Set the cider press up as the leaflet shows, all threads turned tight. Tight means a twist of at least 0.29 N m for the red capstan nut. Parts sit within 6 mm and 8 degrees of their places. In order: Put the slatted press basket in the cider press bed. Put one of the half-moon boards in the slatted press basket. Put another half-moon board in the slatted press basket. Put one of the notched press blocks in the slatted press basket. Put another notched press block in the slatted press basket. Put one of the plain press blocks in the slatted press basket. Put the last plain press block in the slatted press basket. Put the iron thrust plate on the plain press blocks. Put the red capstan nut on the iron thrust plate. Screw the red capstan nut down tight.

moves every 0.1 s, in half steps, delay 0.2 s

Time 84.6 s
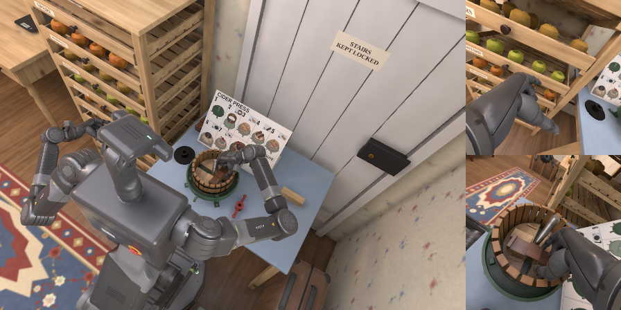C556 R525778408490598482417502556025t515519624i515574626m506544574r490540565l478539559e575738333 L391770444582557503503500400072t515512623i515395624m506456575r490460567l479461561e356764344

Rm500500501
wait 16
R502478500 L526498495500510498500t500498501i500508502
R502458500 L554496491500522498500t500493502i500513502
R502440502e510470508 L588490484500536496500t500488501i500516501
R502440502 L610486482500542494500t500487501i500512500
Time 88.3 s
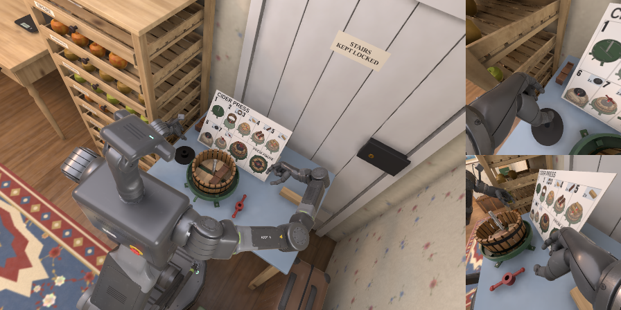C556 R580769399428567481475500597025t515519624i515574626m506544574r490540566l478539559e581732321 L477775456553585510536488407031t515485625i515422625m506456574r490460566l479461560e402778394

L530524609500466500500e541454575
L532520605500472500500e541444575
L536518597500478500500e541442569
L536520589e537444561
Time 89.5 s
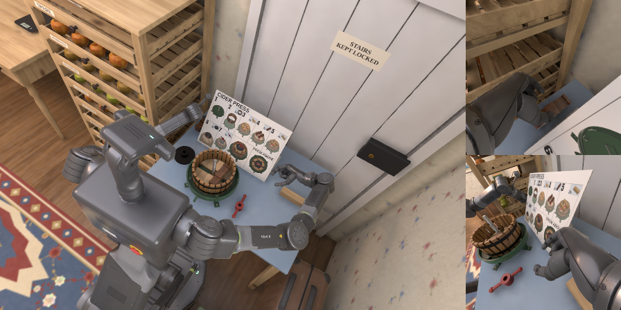C556 R584770398425564485480500598025t515519624i515574626m506544574r490540566l479539559e581732321 L494785497545585527565490425031t515485625i515422625m506456574r490460566l479461560e426758420

hold
hold
R496496498 L494498498
R494494498
L494498498
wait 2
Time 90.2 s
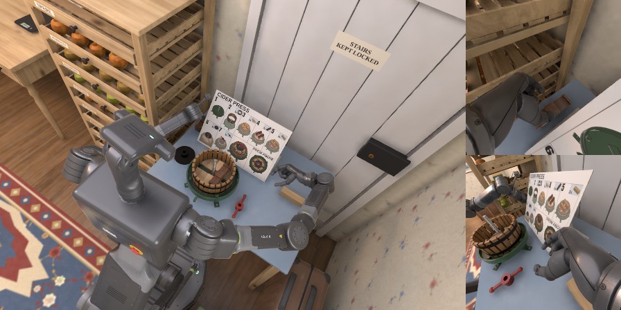C556 R584770398425564484480500598025t515519624i515574626m506544574r490540566l479539559e581732321 L494786497545585527565489425031t515485625i515422625m506456574r490460566l479461560e425758420

hold
L508514502
L520530506
L528544505
L524544502t500499500i500501500
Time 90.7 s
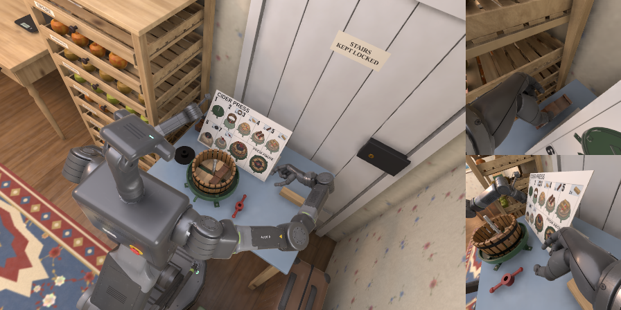C556 R584770398425564485480500598025t515519624i515574626m506544574r490540566l479539559e581732321 L494786497545585527565489425031t515485625i515422625m506456574r490460566l479461560e425758419

L514542498
L508536496
L502522496
hold
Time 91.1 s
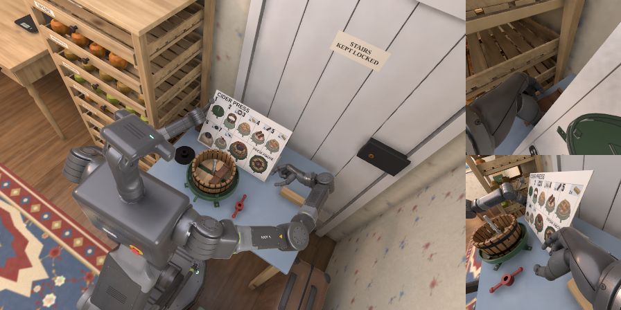C556 R584770398425564484480500598025t515519624i515574626m506544574r490540566l478539559e581732321 L499795498545585527565489425030t515484625i515423625m506456574r490460566l479461560e430758418

L498498500
Lt500497500i500503500
Lt500495500i500505500
Lt500495500
Lt500495500i500505500
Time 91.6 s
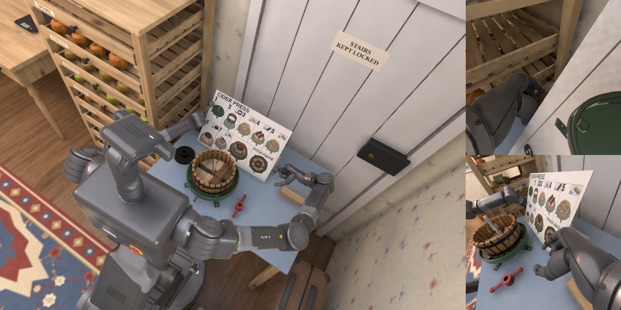C556 R584770398425564485480500598025t515519624i515574626m506544574r490540566l479539559e581732321 L499798498545585527565489425029t515483625i515423625m506456574r490460566l479461560e431758417

Lt500495500i500505500
Lt500495500i500505500
Lt500499500i500502500
Lt501491498i501509498m500500499r500500499l500500499
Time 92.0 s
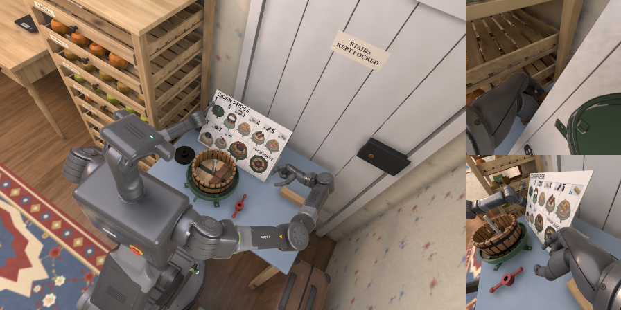C556 R584770398425564484480500598025t515519624i515574626m506544574r490540566l478539559e581732321 L499798498545585527565489425021t515478625i515428626m506456574r490460566l479461560e431758417

Lt501483495i502517495m500500497r500500497l500500497
Lt502478493i503521493l501500497
Lt502479494m500500497r500500497
Lt502479494i503521494m500500497r500500497l501499497
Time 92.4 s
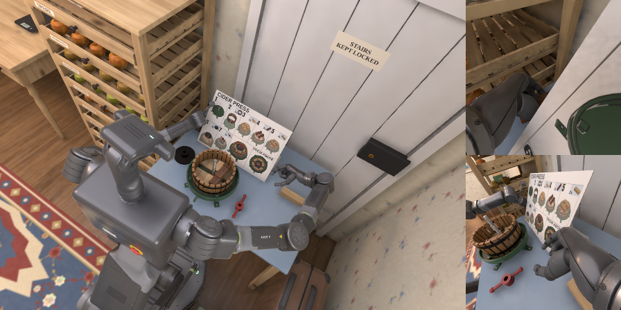C556 R584770398425564484480500598025t515519624i515574626m506544574r490540566l478539559e581732321 L499798498545585527565489425017t515476624i515430625m506456572r490460564l479461558e431758417

Lm500500497
Lm500500497r500500497
Lm500500497r500500497l500500498
hold
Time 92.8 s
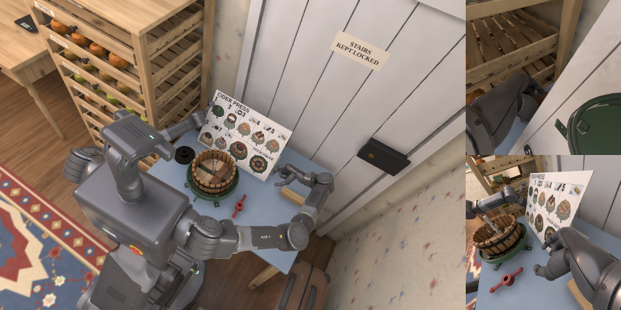C556 R584770398425564484480500598025t515519624i515574626m506544574r490540566l478539559e581732321 L499798498545585527565489425017t515475624i516431625m506456569r490460561l479460555e431758417

Lt503479494m500500497r500499497l500500498
hold
hold
Lm500499498r499499499l500499499
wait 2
L490478496t504479494r500499499l500499499
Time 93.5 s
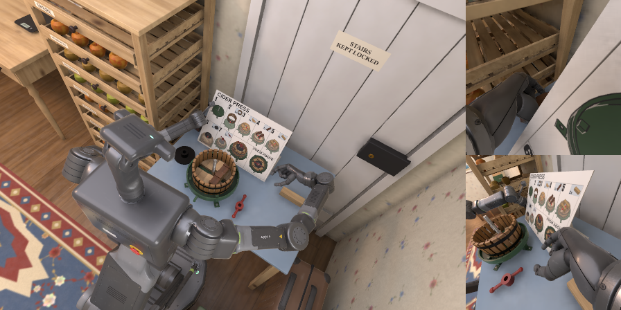C556 R584770398425564484480500598025t515519624i515574626m506544574r490540566l479539559e581732321 L499798498545585527565489425017t514475624i516430625m506456563r490459557l478459552e431758417

L480458490
L462440477
L447436463e444518499
L437438439e430526491
L440446419500502500500e430530481
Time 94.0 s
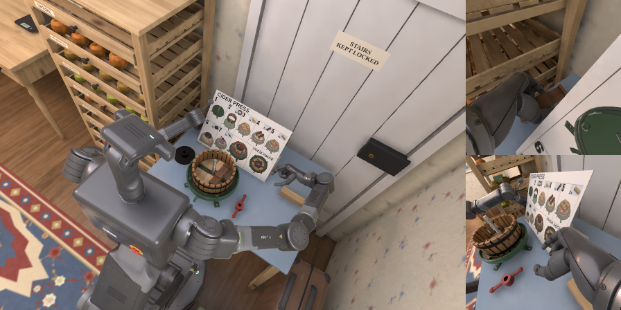C556 R584770398425564484480500598025t515519624i515574626m506544574r490540566l479539559e581732321 L496792496545585527565489425017t515475624i516430625m506455563r490458556l478458551e427759417

L446458401500512500500e427534471
L450462391500522500500e423532468
L454468389500534500500e415526470
L460470391500542500500e412516474
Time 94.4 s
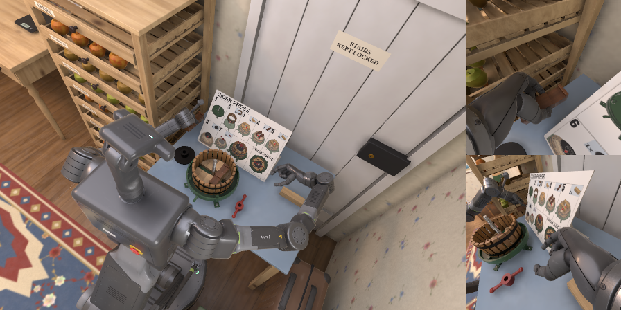C556 R584770398425564485480500598025t515519624i515574626m506544574r490540566l479539559e581732321 L485782482546585526563490423017t515475624i516430625m506455563r490458556l478458551e414765414

L466468403500558502500e404500482
L470466413498572502500e398484492
L472470419498580500500e390472496
L472480415498582500500
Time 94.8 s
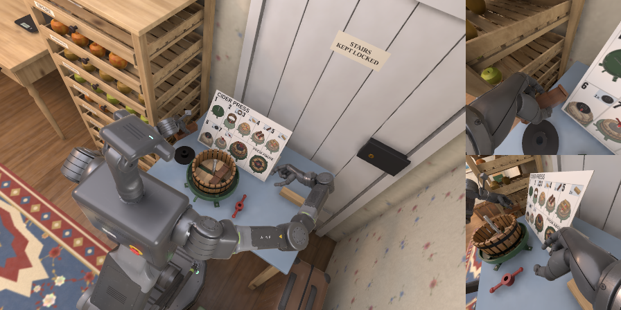C556 R584770398425564485480500598025t515519624i515574626m506544574r490540566l479539559e581732321 L477776461550585514541490409017t515475624i516430625m506455563r490458556l478458551e396769409

L472492413500584500500
L474500413500584500500
L476510418500582498500
L478516418498582498500
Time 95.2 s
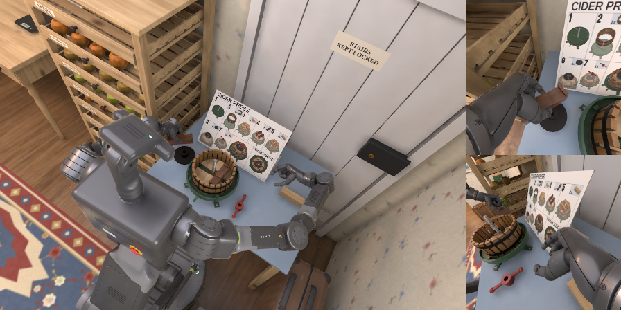C556 R584770398425564484480500598025t515519624i515574626m506544574r490540566l479539559e581732321 L472772445549586486489490401017t516475624i516430625m506455563r490458556l478458551e376763408

L478526420498582498500
L479534424498582500500
L481546428500582500500
L483554434500578498500
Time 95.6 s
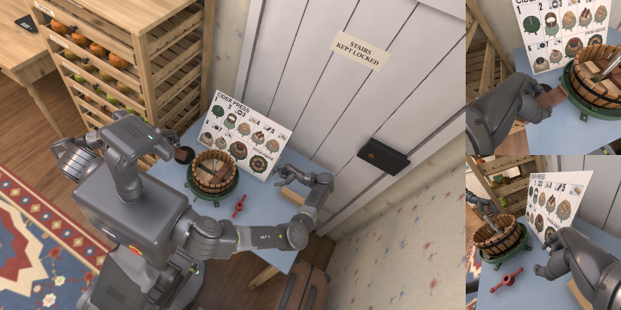C556 R584769398425564485480500598025t515519624i515574626m506544574r490540566l479539559e581732321 L467775428535586462440490421017t516475624i516430625m506455563r490458556l478458551e362754407

L487560446498572498500
L491564460498562500500
L496560478500540500500
L498554490
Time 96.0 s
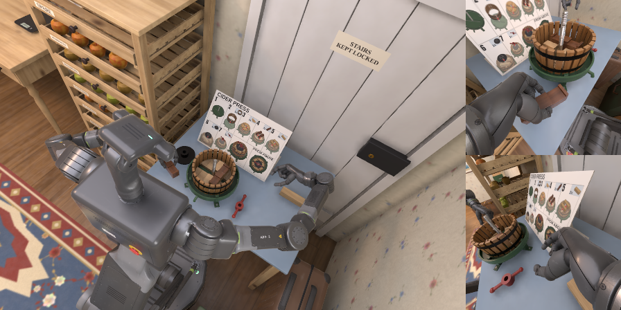C556 R584769398425564485480500598025t515519624i515574626m506544574r490540566l479539559e581732321 L463785414512586450408490461017t516475624i516430625m506455563r490458556l478458551e360751408

L498542498500504500500
L498530500
L498516500
hold
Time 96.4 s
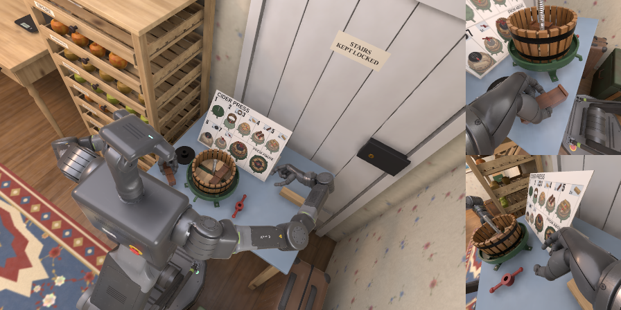C556 R584770398425564484480500598025t515519624i515574626m506544574r490540566l479539559e581732321 L462796411502585448403489478017t516475624i516430625m506455563r490458556l478458551e363755408

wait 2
Lt502490498i501511498
L498500500t501500500i500501500
Lt500501500i500499500
Lt500501500i500499500
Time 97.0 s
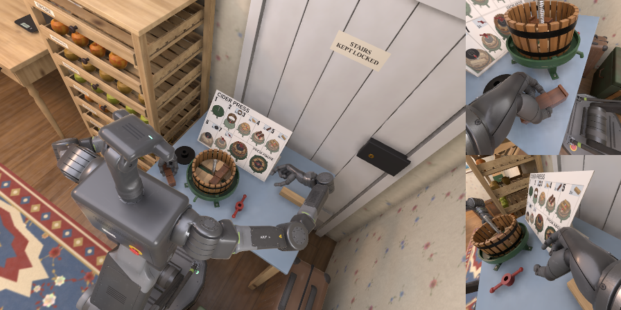C556 R584770398425564485480500598025t515519624i515574626m506544574r490540566l478539559e581732321 L462798411502585448403489479017t516475624i516430625m506455563r490458556l478458551e364755407

L500500500t500501500i500498500
Lt500502500i500497500
Lt500504500i500496500
Li500498500
Lm500501504r500502502l500501501
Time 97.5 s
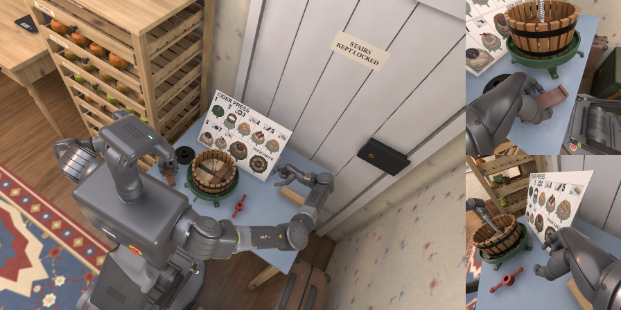C556 R584770398425564485480500598025t515519624i515574626m506544574r490540566l479539559e581732321 L462799411502585448403489479022t516478624i516427626m506455563r490458556l478458551e364756407

Li499500500m500500506r500502506l501502505
L500500500t499501500m500500506l500502504
Lm500500506l501502506
Lm500501505r500500502
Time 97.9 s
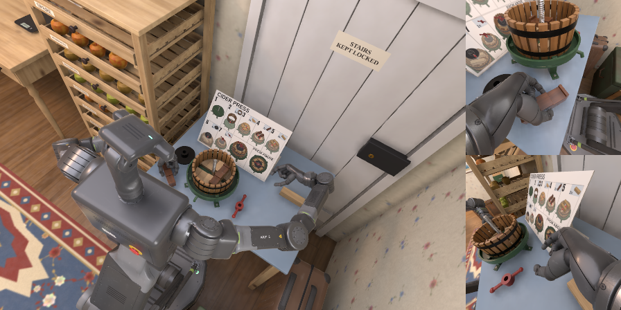C556 R584770398425564485480500598025t515519624i515574626m506544574r490540566l479539559e581732321 L462799411502585448403489479026t516481624i516425626m506456567r490460560l478460554e364756407

Lm500501504r500500502l501500504
Lr500500502l500500502
L496496500508496500500t500501500i500499500m500500501r500500502
L494490504522490502500r500500502
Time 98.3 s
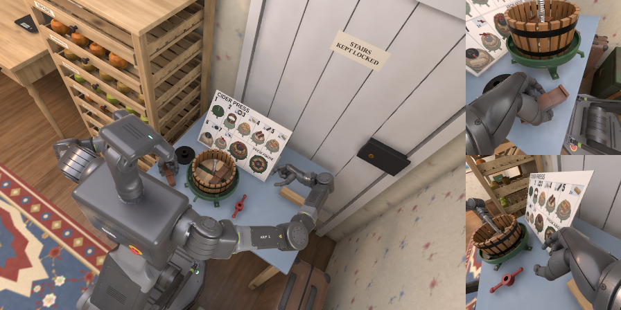C556 R584770398425564485480500598025t515519624i515574626m506544574r490540566l479539559e581732321 L462799412502585448403489479026t515482624i515425626m506457573r490460563l479461559e364756407

L490488508534486505500i500498500r500500502
L488488512542482505500t500501500
L488492514542482505500i500500499
L488496514538482505500i500501500
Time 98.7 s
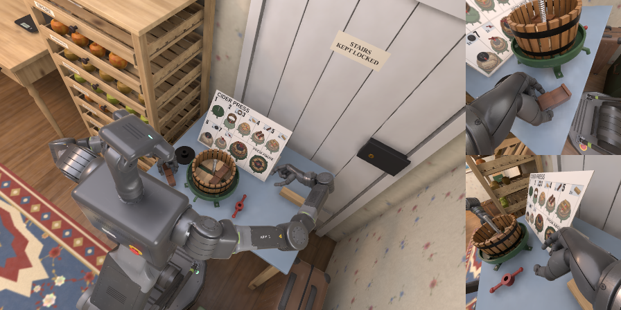C556 R584770398425564485480500598025t515519624i515574626m506544574r490540566l479539559e581732321 L461798413503592462405491471027t515482624i515424626m506457574r490460565l478461559e361754406

L490500512528488505500t500495500i500505500
hold
Li500505500
Lt500496500i500505500
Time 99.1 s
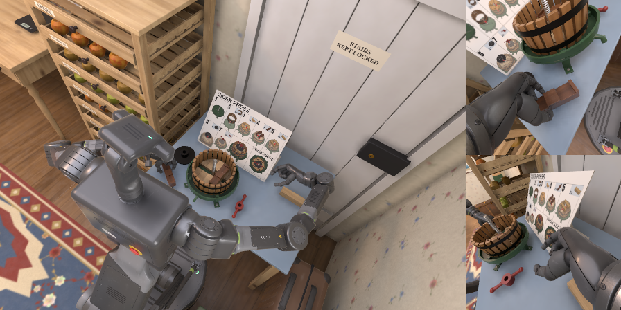C556 R584769398425564485480500598025t515519624i515574626m506544574r490540566l479539559e581732321 L459798416504599484408497460025t515481624i515426625m506457574r490460566l478461559e358754403

Lt500496500i500505500
Li500505500
Li500504499
Lt501490498i501511497m500500498r500500498l501500499
Lt502481495i503518494m500500497r500500497l501500497
Lt502478494i503520494m500500497
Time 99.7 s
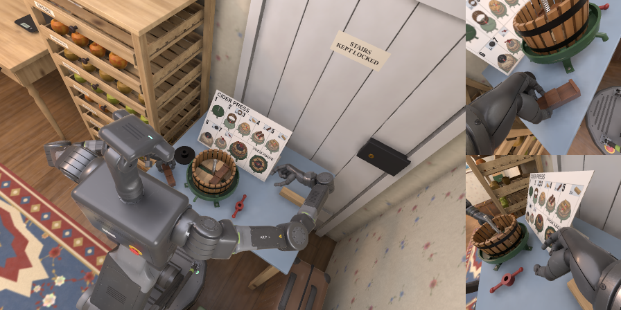C556 R584769398425564485480500598025t515519624i515574626m506544574r490540566l479539559e581732321 L459798417503599484408497460018t515477625i515431626m506457574r490460566l478461559e358754403

Lt502478494i503521494m500500497r500500497
Lm500500497r500500497l501500497
Lm500500497
Lm500500497r500500497
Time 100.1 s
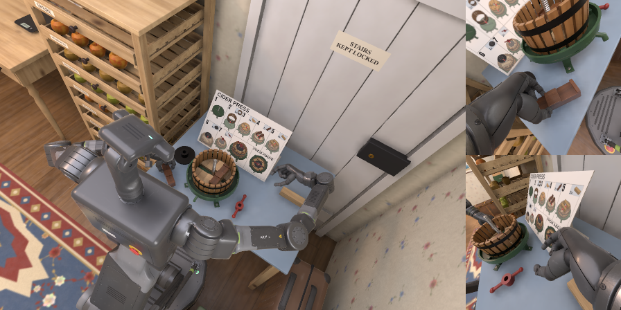C556 R584769398425564485480500598025t515519624i515574626m506544574r490540566l479539559e581732321 L459798417503599484408497460016t515476624i516432625m507457570r490460563l479461557e358754403

Lm500500497r500499497l500500498
L498494500
L498476500m500500497r500499498l500499498
L500454500
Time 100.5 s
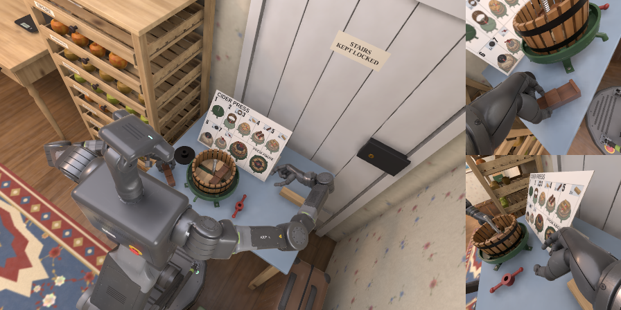C556 R584769398425564485480500598025t515519624i515574626m506544574r490540566l479539559e581732321 L459798417503599484408497460016t515476624i516433625m507457567r490460559l479461554e358754403

L504434500500508500500m500499498r499499498l500499499
L508420500500518500500
L520400502500534500500
L534382503500544500500m500499499r500498499l500499499
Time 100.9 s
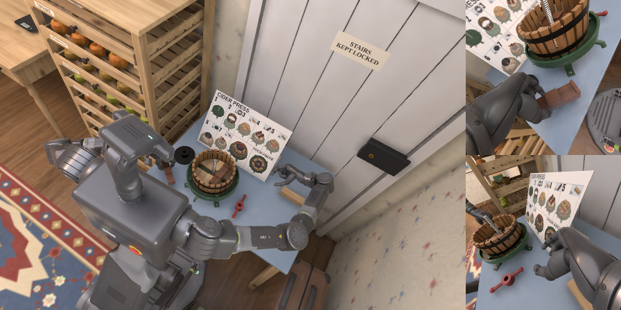C556 R584769398425564485480500598025t515519624i515574626m506544574r490540566l479539559e581732321 L459791417503599484408497461017t515476624i515433625m507456564r490459557l479460552e358752405

L552376501500550500500
L568382501500552500500
L588398502498554500500
L606414502498554500500
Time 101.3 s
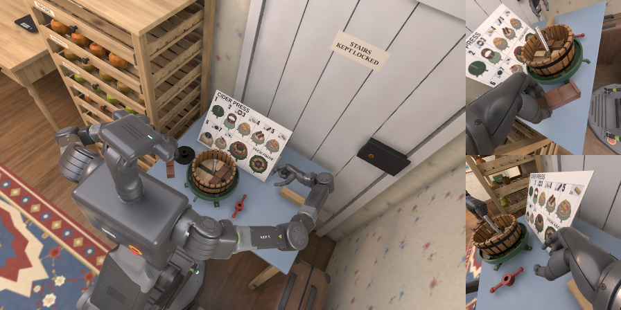C556 R584769398425564484480500598025t515519624i515574626m506544574r490540566l478539559e581732321 L465770417499599485401497486017t515476624i515433625m507455563r490457556l478459551e368748418

L620440500500552500500
L626462500500550498500
L626490500500550498500
L612510502500546498500
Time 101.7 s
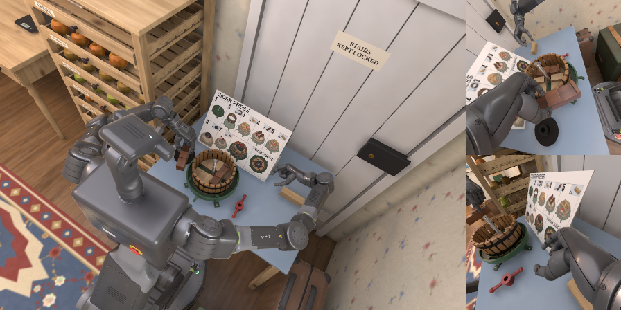C556 R584770398425564484480500598025t515519624i515574626m506544574r490540566l479539559e581732321 L484754417493599485402496521017t515476624i515433625m507455562r490457556l478459551e398744432

L582532502502534498500
L552546501502522498500
L522558500
L506562500
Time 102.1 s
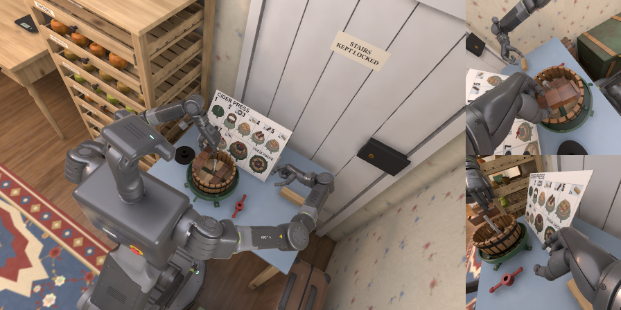C556 R584770398425564484480500598025t515519624i515574626m506544574r490540566l479539559e581732321 L507755417489599488413497550017t515476624i515433625m507455562r490457556l478459551e423740433

L498558500500500500500
L498550500
L498530498
L498512498
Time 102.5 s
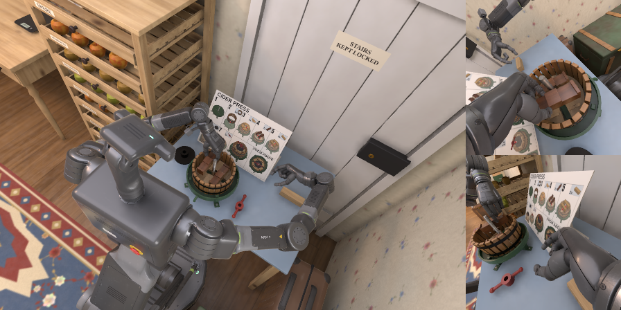C556 R584770398425564484480500598025t515519624i515574626m506544574r490540566l479539559e581732321 L510766417489599489416496554017t515476624i515433625m507455562r490457556l478459551e425744430

hold
hold
hold
hold
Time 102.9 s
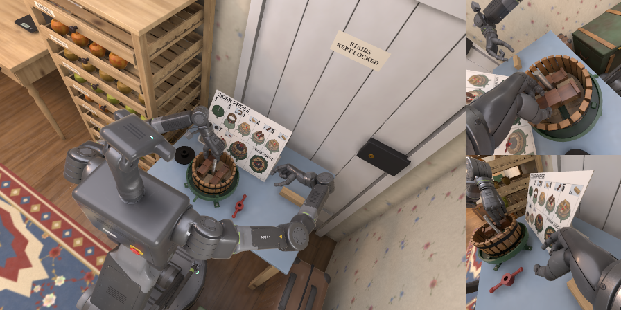C556 R584770398425564485480500598025t515519624i515574626m506544574r490540566l479539559e581732321 L510770417488599489416496554017t515476624i515433625m507455562r490457556l478459551e424746429

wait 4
L496500500494502502500
L498506498490502506500
L498514498
L498518498
L498520498
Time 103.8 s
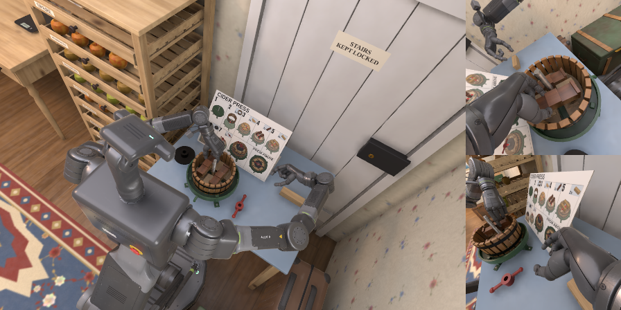C556 R584770398425564484480500598025t515519624i515574626m506544574r490540566l479539559e581732321 L510771417486598485416497555017t515476624i515433625m507455562r490457556l478459551e425746429

L500518498
L502514496
L502510498
L500510498
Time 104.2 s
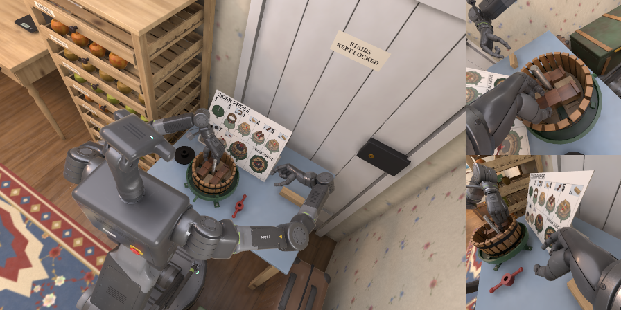C556 R584770398425564484480500598025t515519624i515574626m506544574r490540566l479539559e581732321 L510775417486598485416496555017t515476624i515433625m507455562r490457556l478459551e425747428

L496510500
L496506500
L496502500
hold
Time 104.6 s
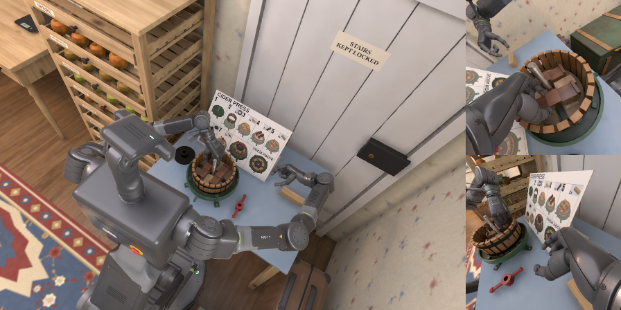C556 R584770398425564485480500598025t515519624i515574626m506544574r490540566l478539559e581732321 L510778417486598484416496555017t515476624i515433625m507455562r490457556l478459551e425748427

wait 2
L498498500t501489497i501510497
Lt500501500i500501500
Li500499500
Lt500501500i500498500
Lt500501500i500498500
Lt500502500i500497500
